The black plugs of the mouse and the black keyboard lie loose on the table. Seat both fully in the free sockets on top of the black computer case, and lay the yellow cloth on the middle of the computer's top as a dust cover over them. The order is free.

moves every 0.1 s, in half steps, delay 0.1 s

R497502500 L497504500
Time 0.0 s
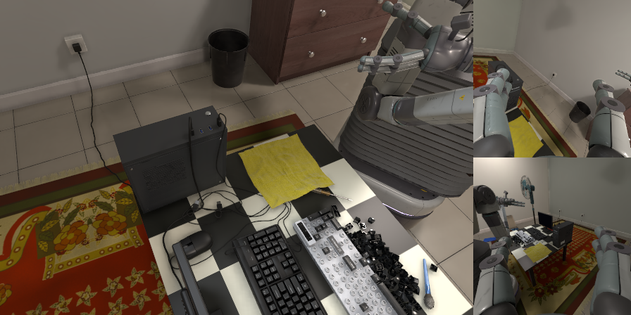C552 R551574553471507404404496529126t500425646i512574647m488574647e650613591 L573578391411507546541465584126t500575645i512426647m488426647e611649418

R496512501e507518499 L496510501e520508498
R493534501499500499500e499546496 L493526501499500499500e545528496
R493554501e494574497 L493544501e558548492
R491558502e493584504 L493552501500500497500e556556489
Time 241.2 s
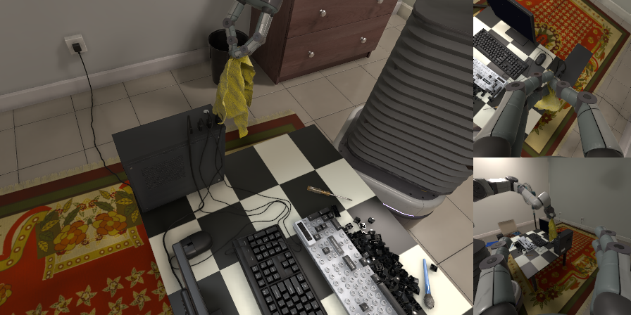C552 R551546553472507404404497528126t500425646i512574647m488574647e649574574 L503589390462579452414490551000t500504646i512495647m488495647e580517345

L463512477
L461514482
L462514483
L462516483
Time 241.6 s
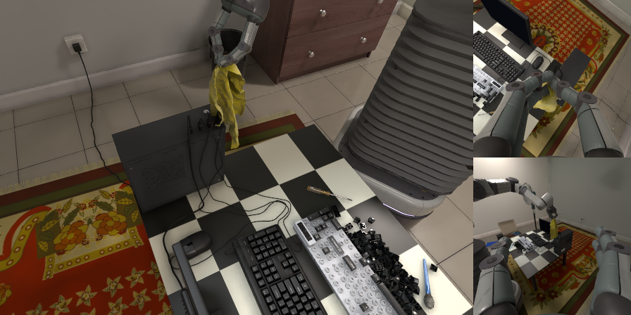C552 R551546553472507404404497528126t500425646i512574647m488574647e649574574 L495591385462579452414489550000t500504646i512495647m488495647e579518346

L462516483
L462518483
L464520484
L464522484
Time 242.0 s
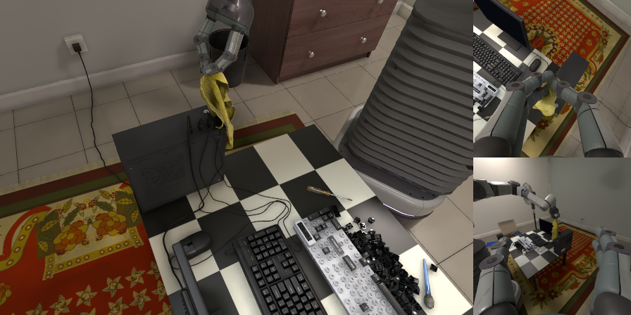C552 R551546553472507404404497528126t500425646i512574647m488574647e649574574 L488594381462579452414489550000t500504646i512495647m488495647e578524346

L464522487
L464524487
L464524484
L464524484
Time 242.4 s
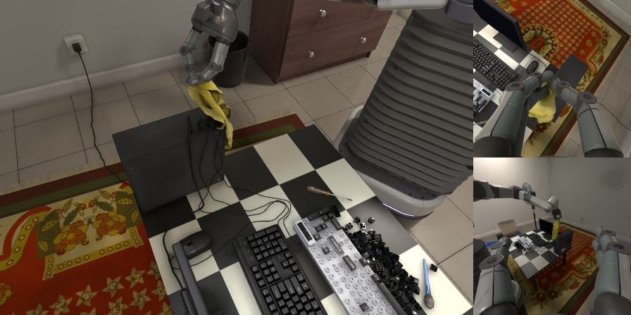C552 R551546553472507404404497528126t500425646i512574647m488574647e649574574 L481598378462579452414489550000t500504646i512495647m488495647e576534347

L464524484
L465524486
L465526486
L465528486
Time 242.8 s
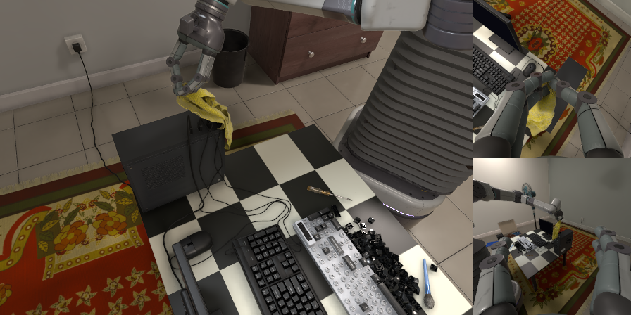C552 R551546553472507404404497528126t500425646i512574647m488574647e650574574 L475602375462579452414489550000t500504646i512495647m488495647e574543350

L465528486
L467530487
L468530489
L468532489
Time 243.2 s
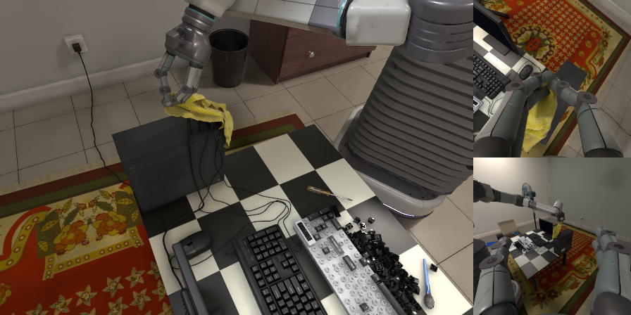C552 R551546553471507404404497528126t500425646i512574647m488574647e650574574 L468608372462579452414489551000t500504646i512495647m488495647e573550354

L468530489
L469530487
L469532487
L468534489
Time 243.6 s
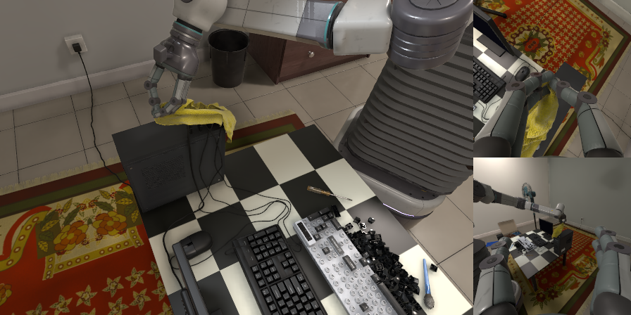C552 R551546553472507404404497528126t500425646i512574647m488574647e650574574 L463613370462579452414489551000t500504646i512495647m488495647e570557359

L468534492
L469532493
L472536493
L472538496
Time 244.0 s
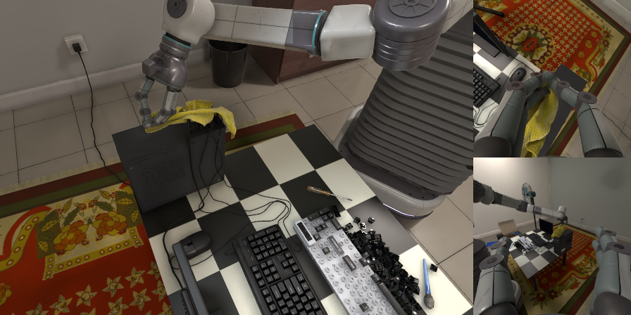C552 R551546553471507404404497528126t500425646i512574647m488574647e650574574 L457620368462579452414489551000t500504646i512495647m488495647e568562365

L473538498
L473540500
L476540500
L479542503
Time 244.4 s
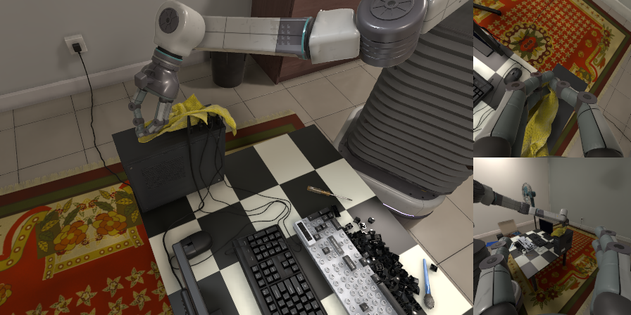C552 R551546553471507404404497528126t500425646i512574647m488574647e650574574 L452627368462579452414489551000t500504646i512495647m488495647e565566373

L480540505
L484540506
L490526504
hold
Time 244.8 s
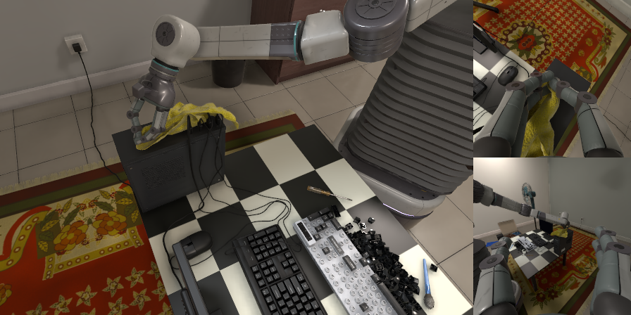C552 R551546553472507404404497528126t500425646i512574647m488574647e650574574 L449634369462579452414489551000t500504646i512495647m488495647e562569381

hold
L494506497
hold
hold
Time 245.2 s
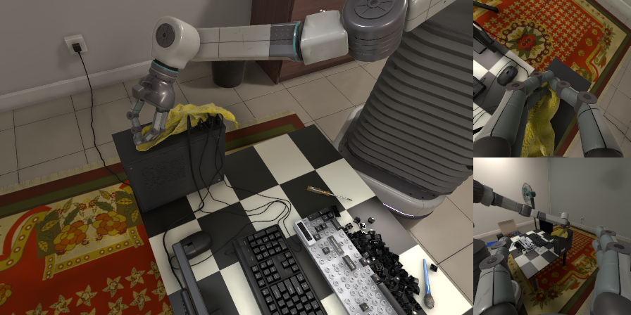C552 R551546553472507404404497528126t500425646i512574647m488574647e650574574 L449634369461579452414489551000t500504646i512495647m488495647e562569381

hold
hold
L494506500
L493508498
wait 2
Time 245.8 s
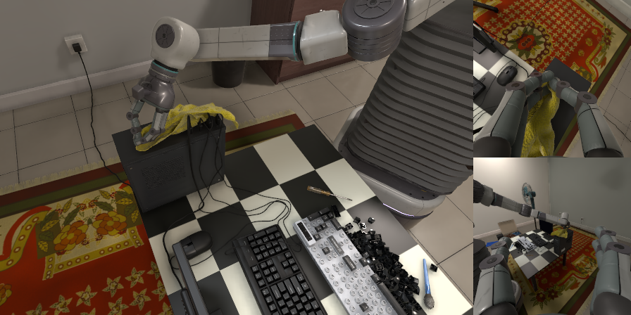C552 R551546553472507404404497528126t500425646i512574647m488574647e650574574 L449635369461579452414489551000t500504646i512495647m488495647e562569382

hold
L486506494
L476506486499500501500
L472508485497500503500e490488504
L472508485496500501500e489482502
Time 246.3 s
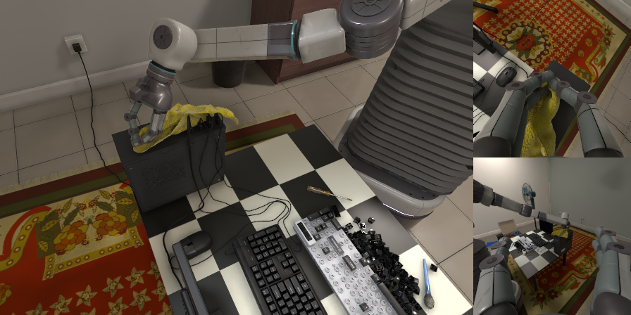C552 R551546553472507404404497528126t500425646i512574647m488574647e650574574 L447635368461578452415489551000t500504646i512495647m488495647e560569384

L471508486e488478505
L471508486499500501500e488482505
L478506488e497484494
Le505492482
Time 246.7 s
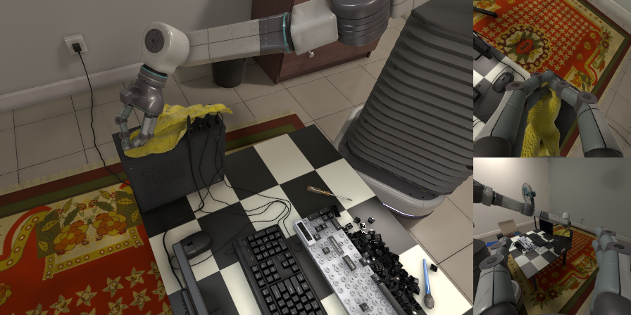C552 R551546553472507404404497528126t500425646i512574647m488574647e650574574 L443635365460577450415489551000t500504646i512495647m488495647e556566390

L492506497500500500500
hold
hold
hold
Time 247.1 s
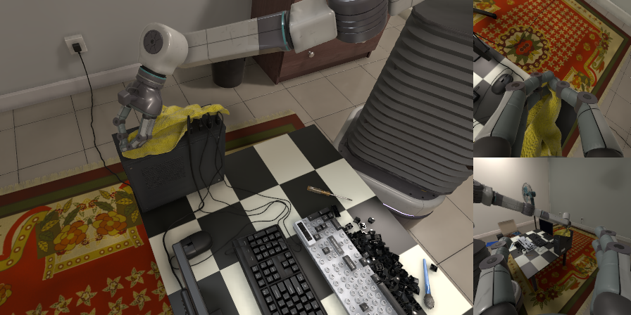C552 R551546553472507404404497528126t500425646i512574647m488574647e650574574 L442635364460577450415489551000t500504646i512495647m488495647e556566391

L493514501t500475483i500519489m500520489
L496522501t500490492i500506495m500506495
L494520500t500513498i500487499m500487499
Lt500522500i500479500m500480500
Lt500527501i500475501m500475501
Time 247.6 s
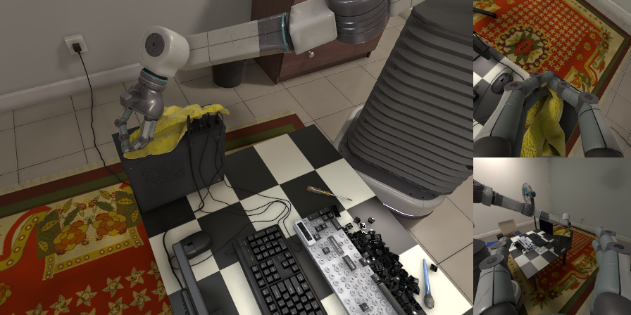C552 R551546553472507404404497528126t500425646i512574647m488574647e650574574 L443637364460577450415489551000t500505644i512494645m488494646e556566391

Lt500519501i500483501m500483501
Lt500508500i500493500
Lt500501500i500499500m500495500
hold
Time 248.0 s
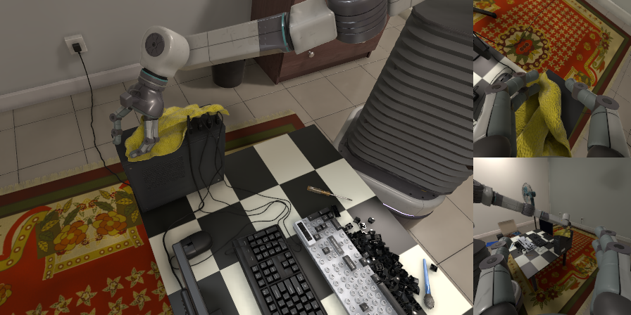C552 R551546553472507404404497528126t500425646i512574647m488574647e650574574 L443637364460576450415489551041t500530645i512471646m488473646e556566391

L492506500
L494482500
L497456500
L503438500m500501500
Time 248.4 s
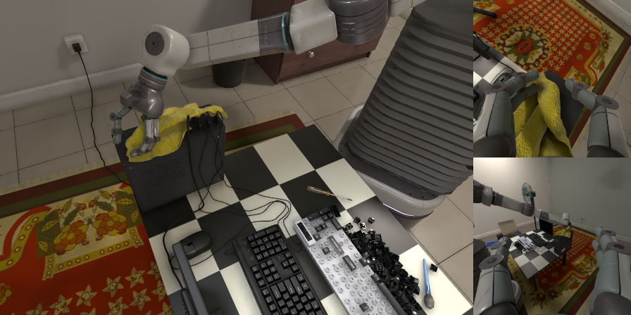C552 R551546553472507404404497528126t500425646i512574647m488574647e649574574 L443635365460577450415489551041t500529645i512472646m488470646e556566389

L508436506499502499500
L518436511499506499500m500502500
L526442517497508500500
L533448518497510500500
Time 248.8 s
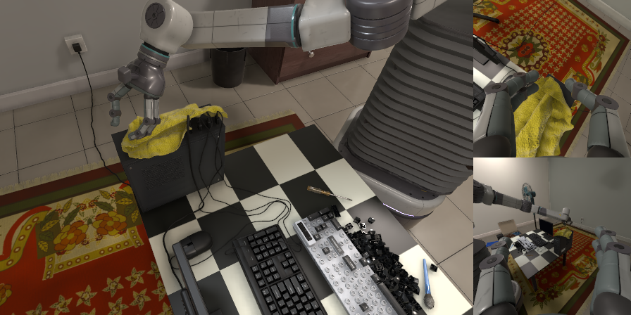C552 R551546553472507404404497528126t500425646i512574647m488574647e650574574 L446621366459576450416489553040t500529645i512472646m488471646e560560375

L537450523499510499500
L537452523499510499500
L539454524497512500500
L546462526494514500500
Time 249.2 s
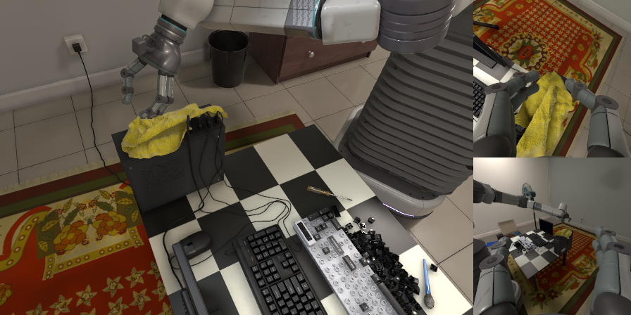C552 R551546553472507404404497528126t500425646i512574647m488574647e649574574 L454609370455575452420490559040t500529645i512472646m488472646e566551362

L554472529494516500500
L558488531494518500500
L560498532494522500500
L560508532494522500500
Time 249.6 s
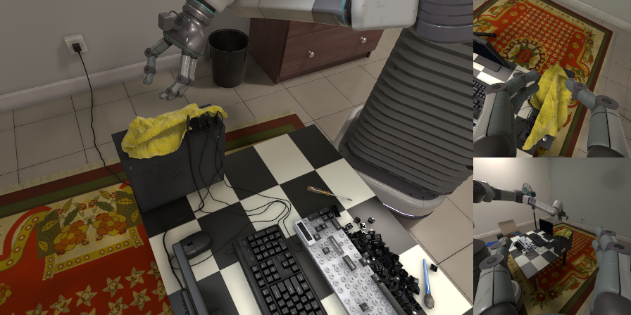C552 R551546553472507404404497528126t500425646i512574647m488574647e649574574 L466601376449572454428492569040t500529645i512472646m488472646e572541352

L562508532494522500500
L564508531494522500500
L563506529492520500500
L561506531492520500500
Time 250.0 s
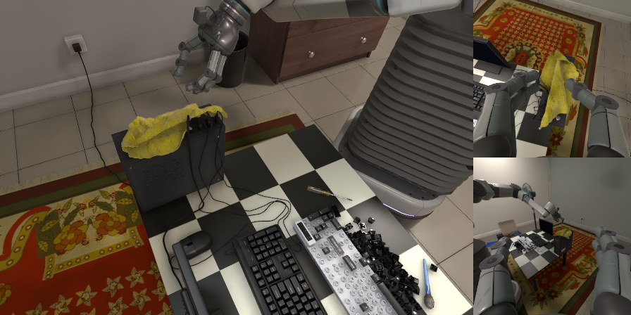C552 R551546553472507404404497528126t500425646i512574647m488574647e649574574 L480602383441570460440495580040t500529645i512472646m488472646e578529346

L558506531494520500500
L550506525496518501500
L540506520496514501500
L521506511497508500500
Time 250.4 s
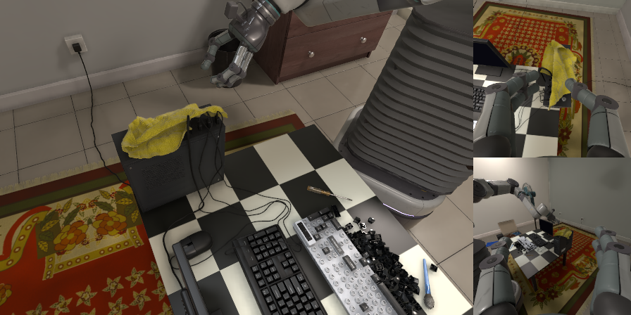C552 R551546553472507404404497528126t500425646i512574647m488574647e649574574 L492602390435567465452499588040t500529645i512472646m488472646e582521344

hold
L497504500
hold
L499506501t500498500i500502500m500502500
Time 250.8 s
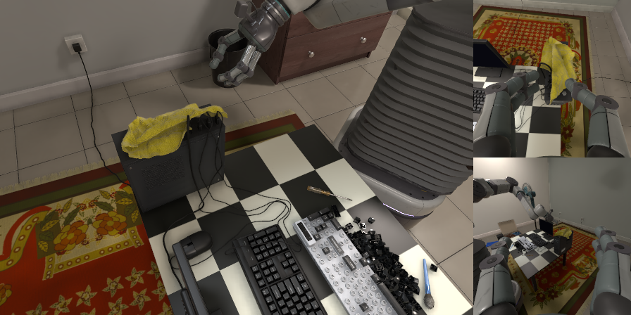C552 R551546553472507404404497528126t500425646i512574647m488574647e649574574 L496602391433567466455500589040t500529645i512472646m488472646e582519343

L508524506495498507500t500495500i500504500m500504500
L518544511492498515500
L526556517491498519500t500496500i500504500m500504500
L529556517489496521500t500497500i500504500m500504500
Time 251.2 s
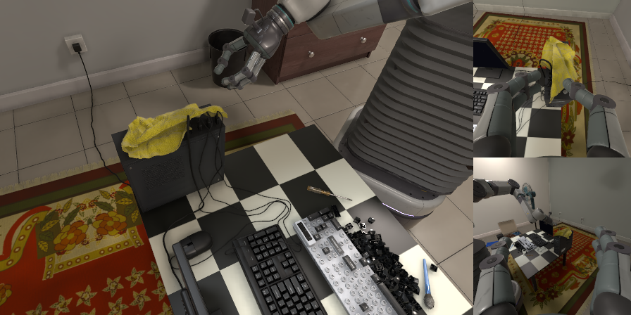C552 R551546553472507404404497528126t500425646i512574647m488574647e649574574 L499608393429560463454500589033t500525645i512475646m488475646e581523344

L529558517488496522500t500497499i500502500m500502500
L529560517488496522500t500488496i500508498m500508498
L526562517488496522500t500499500i500501500m500501500
L524562514489498521500t500492498i500507499m500507499
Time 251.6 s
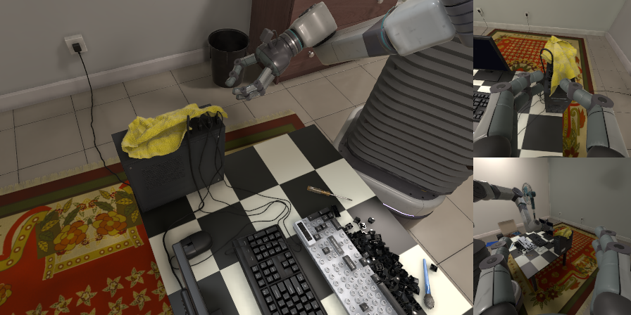C552 R551546553472507404404497528126t500425646i512574647m488574647e649574574 L505619397422545457452500588021t500518643i512480645m488480645e578539347

L511564506491498519500t500505502i500498501m500498501
L497566500491498517500m500498501
L483564494491500514500
L475556488494500511500t500503501
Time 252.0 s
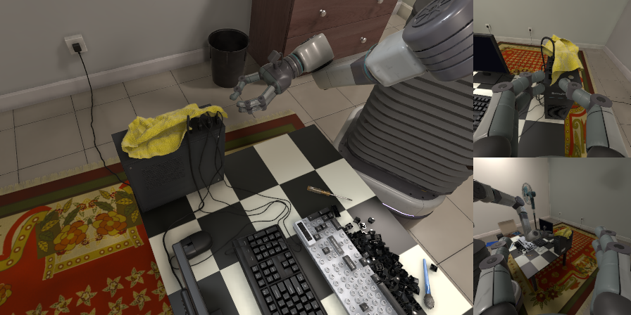C552 R551546553471507404404497528126t500425646i512574647m488574647e649574574 L507631398417531453450500587023t500520645i512480646m488480646e578557352

L471538486497500506500
L471520486
L482508492
L492506497
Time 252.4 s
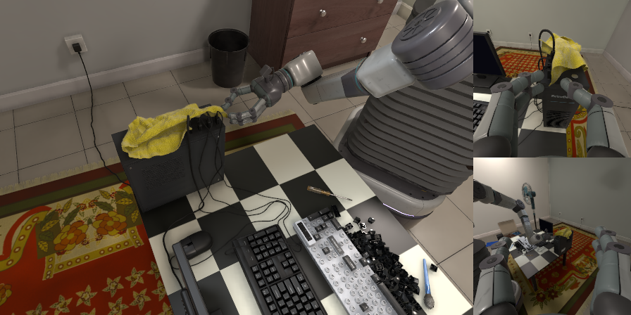C552 R551546553472507404404497528126t500425646i512574647m488574647e649574574 L501638395416526452450500587025t500522645i512479646m488479646e578563356

hold
hold
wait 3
L500502500
hold
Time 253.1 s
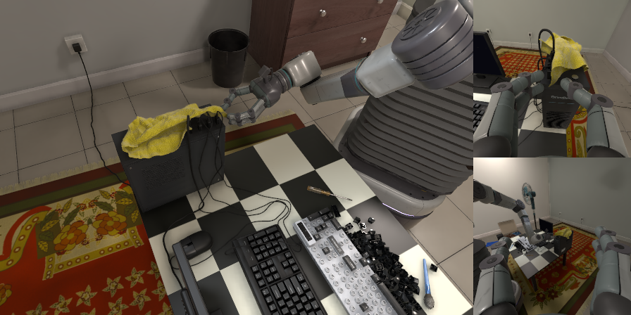C552 R551546553472507404404497528126t500425646i512574647m488574647e649574574 L501638395416527452450500587025t500522645i512479646m488479646e578563356

hold
hold
L490504498497500506500
L483502497494502508500
L480502496
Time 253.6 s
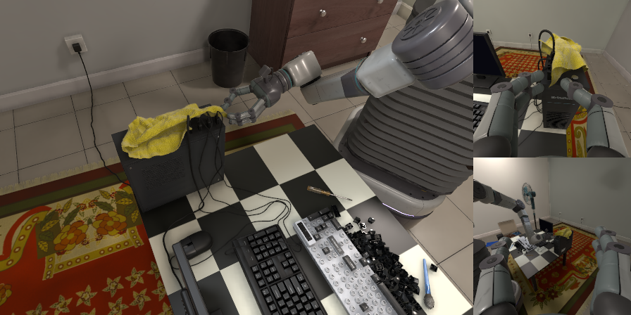C552 R551546553472507404404497528126t500425646i512574647m488574647e649574574 L501637395416525452451500587025t500522645i512479646m488479646e578564356

L483500499500500503500
L490502498
hold
hold
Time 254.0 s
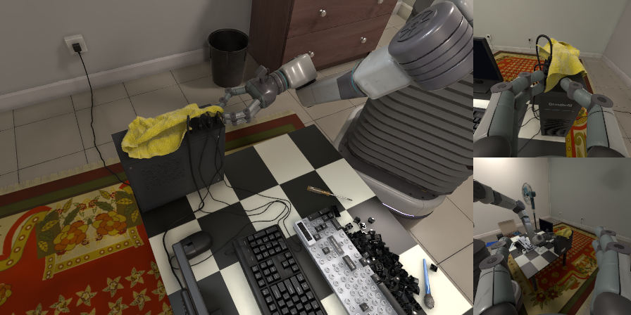C552 R551546553472507404404497528126t500425646i512574647m488574647e649574574 L498637394415522452451500587025t500522645i512479646m488479646e577565357

hold
L496506501500500497500t500495500i500504500m500505500
hold
L494504503
L494504503t500495500i500504500m500505500
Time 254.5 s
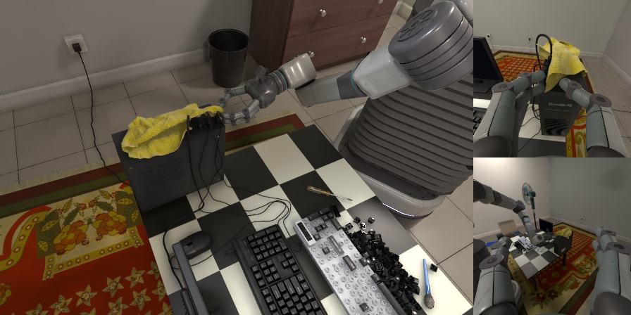C552 R551546553472507404404497528126t500425646i512574647m488574647e649574574 L498637394415523452451500587020t500519645i512481646m488482647e577565357

L493504504t500495500i500504500m500505500
Lm500505500
L496504501t500495500i500504500m500505500
Lt500495500i500504500m500505500
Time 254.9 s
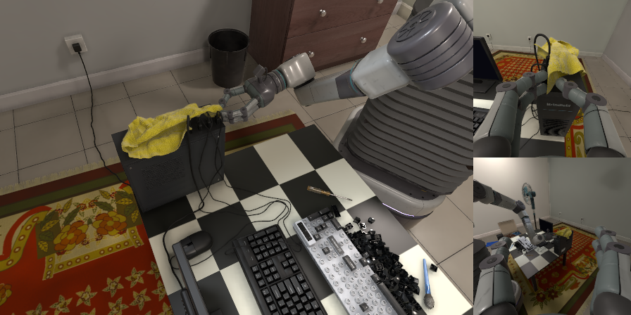C552 R551546553472507404404497528126t500425646i512574647m488574647e649574574 L497637395415523452451500587010t500514645i512486646m488487647e577565357

Li500504500m500505500
Lt500495500i500504500m500505500
Lt500495500i500504500m500505500
Li500504500m500505500
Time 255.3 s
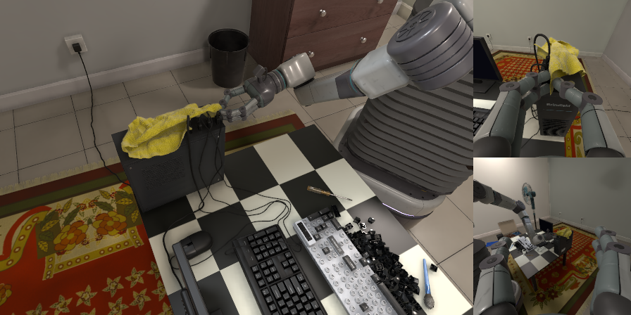C552 R551546553472507404404497528126t500425646i512574647m488574647e649574574 L497637395415523452451500587000t500509645i512490646m488493647e577565357

Lt500495500i500504500m500506500
Lt500494499i500504500m500507499
Lt500496499i500504500
Lt500498499i500505500m500504498
Li500506500
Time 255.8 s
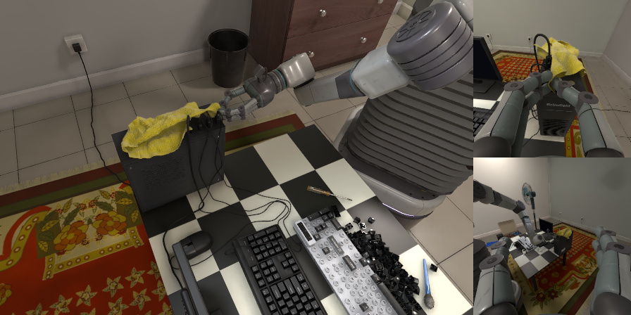C552 R551546553472507404404497528126t500425646i512574647m488574647e649574574 L497637395415523452451500587000t500507647i512494647m488494649e577565357

Lt500491496i500504498m500509496
Lt500481490i500511493m500516492
Lt500472484i500518489m500524488
Lt500470481i500521488m500526486
